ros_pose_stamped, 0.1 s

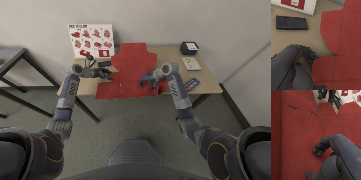R 508 -74 778, -1 -2 -100, 51 86 -2, 45, tips 15 17 124, 24 77 125, 6 77 125, -10 40 66, -21 39 60. L 588 180 798, -4 -79 -61, -92 -21 32, 61, tips 15 -9 125, 24 -84 125, 6 -85 125, -10 -40 66, -21 -39 59. Base. Head 0 55. Camera 102 0 1318, 57 0 -82, 0 -100 0
right_pose: {position: {x: 0.5080, y: -0.0740, z: 0.7780}, orientation: {x: 0.266, y: 0.964, z: -0.013, w: 0.000}}
right_gripper: {position: 0.0447}
right_thumb: {thumb_x: 0.0152, thumb_y: 0.0173, thumb_z: 0.1239}
right_index: {index_x: 0.0237, index_y: 0.0773, index_z: 0.1252}
right_middle: {middle_x: 0.0065, middle_y: 0.0768, middle_z: 0.1253}
right_ring: {ring_x: -0.0099, ring_y: 0.0400, ring_z: 0.0664}
right_little: {little_x: -0.0213, little_y: 0.0392, little_z: 0.0598}
left_pose: {position: {x: 0.5879, y: 0.1801, z: 0.7982}, orientation: {x: 0.742, y: -0.505, z: 0.231, w: 0.375}}
left_gripper: {position: 0.0606}
left_thumb: {thumb_x: 0.0147, thumb_y: -0.0090, thumb_z: 0.1245}
left_index: {index_x: 0.0240, index_y: -0.0844, index_z: 0.1252}
left_middle: {middle_x: 0.0063, middle_y: -0.0847, middle_z: 0.1251}
left_ring: {ring_x: -0.0100, ring_y: -0.0397, ring_z: 0.0659}
left_little: {little_x: -0.0213, little_y: -0.0390, little_z: 0.0592}
base: {forward: 0.0000, left: 0.0000, turn_left: 0.000}
head: {pan: -0.002, tilt: 0.961}

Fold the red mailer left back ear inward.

right_pose: {position: {x: 0.5071, y: -0.0752, z: 0.7662}, orientation: {x: 0.269, y: 0.963, z: -0.028, w: -0.008}}
right_gripper: {position: 0.0506}
right_thumb: {thumb_x: 0.0153, thumb_y: 0.0172, thumb_z: 0.1240}
right_index: {index_x: 0.0237, index_y: 0.0871, index_z: 0.1263}
right_middle: {middle_x: 0.0063, middle_y: 0.0780, middle_z: 0.1272}
right_ring: {ring_x: -0.0099, ring_y: 0.0400, ring_z: 0.0665}
right_little: {little_x: -0.0206, little_y: 0.0394, little_z: 0.0594}
left_pose: {position: {x: 0.5714, y: 0.1712, z: 0.8094}, orientation: {x: 0.717, y: -0.539, z: 0.255, w: 0.361}}
left_gripper: {position: 0.0602}
left_thumb: {thumb_x: 0.0148, thumb_y: -0.0091, thumb_z: 0.1246}
left_index: {index_x: 0.0239, index_y: -0.0840, index_z: 0.1249}
left_middle: {middle_x: 0.0063, middle_y: -0.0848, middle_z: 0.1251}
left_ring: {ring_x: -0.0100, ring_y: -0.0399, ring_z: 0.0659}
left_little: {little_x: -0.0214, little_y: -0.0390, little_z: 0.0595}
base: {forward: 0.0000, left: 0.0001, turn_left: 0.000}
